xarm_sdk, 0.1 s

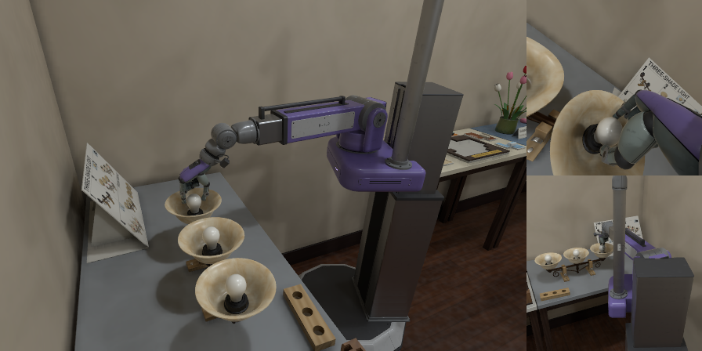R 651 268 189, 0 0 -100, 96 27 0, 25, tips 12 15 122, 15 78 123, 7 32 70, -8 28 65, -17 31 56. Base. Camera 447 1177 726, -2 -90 -44, -100 2 1
arm.set_servo_cartesian([650.6, 268.1, 189.4, -180.0, 0.0, 105.6])
arm.set_gripper_position(230)
arm.move_thumb(12.0, 15.2, 122.0)
arm.move_index(15.3, 78.5, 123.0)
arm.move_middle(6.8, 32.4, 69.8)
arm.move_ring(-7.8, 28.4, 64.7)
arm.move_little(-17.4, 31.3, 56.4)
base.move(0.0, 0.0, 0.0)

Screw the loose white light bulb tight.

arm.set_servo_cartesian([650.7, 268.0, 189.3, -180.0, 0.0, 105.6])
arm.set_gripper_position(296)
arm.move_thumb(14.5, 11.5, 122.0)
arm.move_index(15.3, 83.1, 123.0)
arm.move_middle(6.9, 34.4, 79.3)
arm.move_ring(-8.8, 29.4, 70.9)
arm.move_little(-17.4, 30.8, 65.1)
base.move(0.0, -0.1, 0.0)
